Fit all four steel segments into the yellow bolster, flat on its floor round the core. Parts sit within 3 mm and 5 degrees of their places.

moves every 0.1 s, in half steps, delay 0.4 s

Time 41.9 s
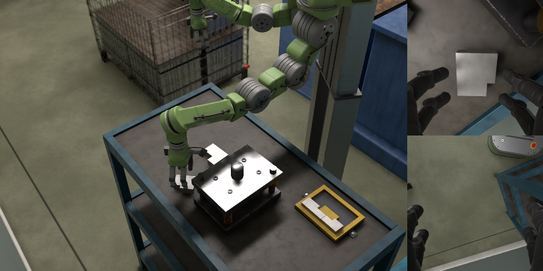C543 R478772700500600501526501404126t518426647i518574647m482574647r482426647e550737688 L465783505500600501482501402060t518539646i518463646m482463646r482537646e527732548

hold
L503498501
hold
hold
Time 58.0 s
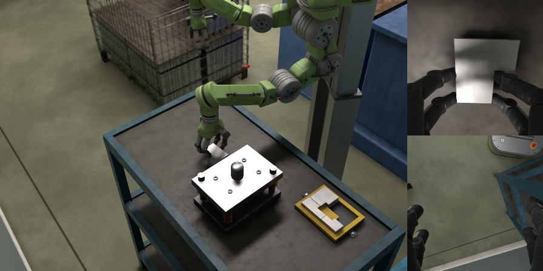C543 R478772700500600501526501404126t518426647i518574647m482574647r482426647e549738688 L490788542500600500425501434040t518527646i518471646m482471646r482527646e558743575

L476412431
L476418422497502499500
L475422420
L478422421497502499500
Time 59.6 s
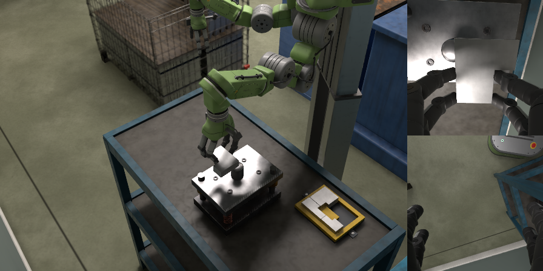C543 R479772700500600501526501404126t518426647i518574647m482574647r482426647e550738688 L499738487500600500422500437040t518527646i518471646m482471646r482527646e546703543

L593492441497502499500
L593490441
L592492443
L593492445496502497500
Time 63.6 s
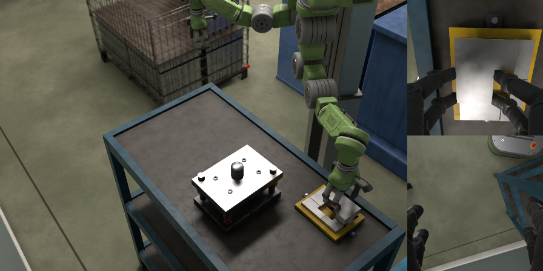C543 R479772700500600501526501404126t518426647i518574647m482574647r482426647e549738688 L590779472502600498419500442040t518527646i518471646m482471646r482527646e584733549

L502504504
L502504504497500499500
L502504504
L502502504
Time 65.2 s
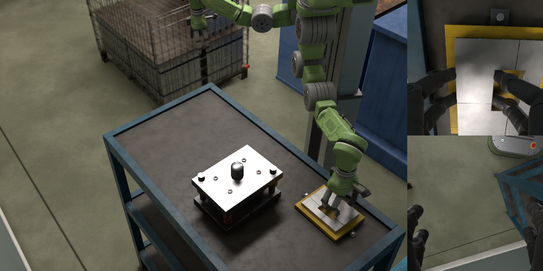C543 R479772700500600501526501404126t518426647i518574647m482574647r482426647e549738688 L590786472502600497419500441040t518527646i518471646m482471646r482528646e584737550

L500496504t500501500i500499500m500499500r500501500
L499482503497500499500t500501500i500499500m500499500r500501500
L501464502t500502500i500498500m500498500r500501500
L502442504t500508500i500492500m500492500r500508500
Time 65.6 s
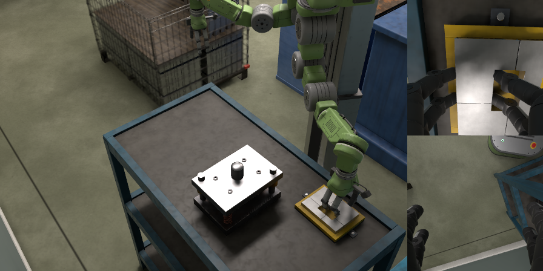C543 R479772700500600501526501404126t518426647i518574647m482574647r482426647e549738688 L590786472502600498419500441042t518529646i518470647m482471646r482528646e584737549

L502428504t500513500i500487500m500487500r500514500
L504420503t500516500i500484500m500483500r500517500e502466487
L504420503t500517500i500483500m500482500r500518500e502468483
L503428501t500517500i500482500m500482500r500518500e501470486
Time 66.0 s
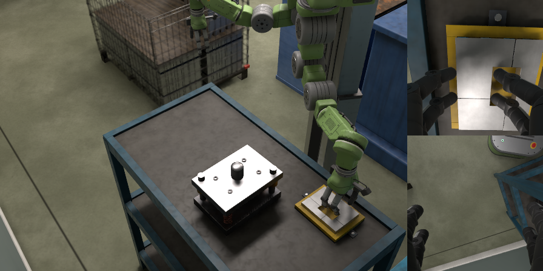C543 R479772700500600501526501404126t518426647i518574647m482574647r482426647e549738688 L590783472502600497419500441046t518531647i518468647m482468646r482530646e584736550

L501442502t500516500i500482499m500482500r500518500e501472488
L501456502t500517500i500482500m500483500r500518500e500478491
L501468502i500486500m500487500r500514500
L501484502t500508500i500493500
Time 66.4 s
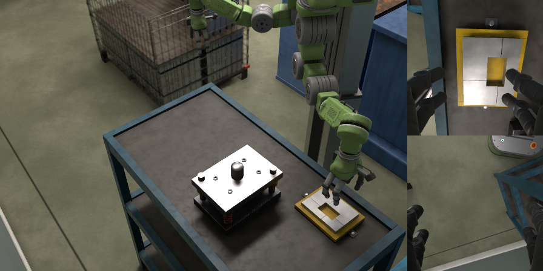C543 R479772700500600501526501404126t518426647i518574647m482574647r482426647e549738688 L590767472502600496419499441081t518549647i518451647m482451647r482548647e584729548

hold
hold
hold
L502498504
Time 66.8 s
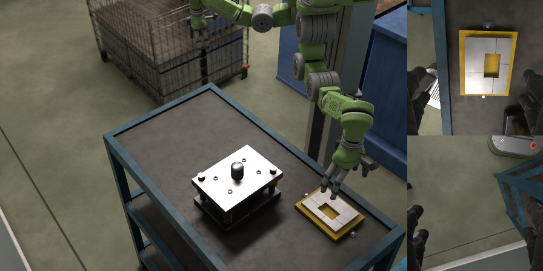C543 R479772700500600501526501404126t518426647i518574647m482574647r482426647e549738688 L590757472502600496419500441126t518571647i518428647m482428647r482571647e584723546

hold
hold
hold
hold
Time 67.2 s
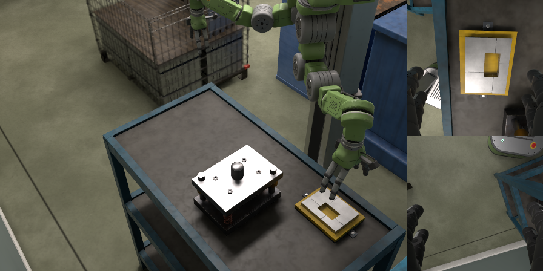C543 R479772700500600501526501404126t518426647i518574647m482574647r482426647e549738688 L590756472502600497419500441126t518574647i518426647m482426647r482574647e584723546

hold
hold
hold
hold
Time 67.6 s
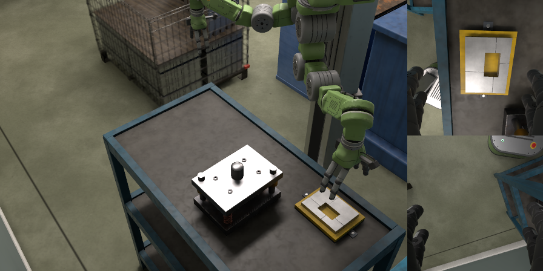C543 R479772700500600501526501404126t518426647i518574647m482574647r482426647e549738688 L590756472502600496419500441126t518574647i518426647m482426647r482574647e584723546

hold
hold
hold
hold
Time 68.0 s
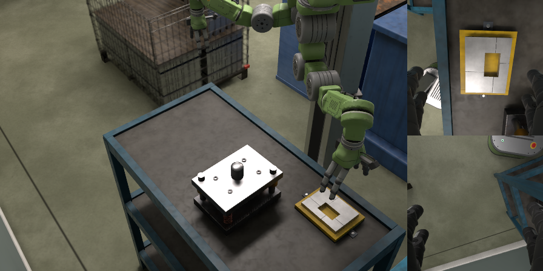C543 R479772700500600501526501404126t518426647i518574647m482574647r482426647e549738688 L590756472502600497419500441126t518574647i518426647m482426647r482574647e584723546

done
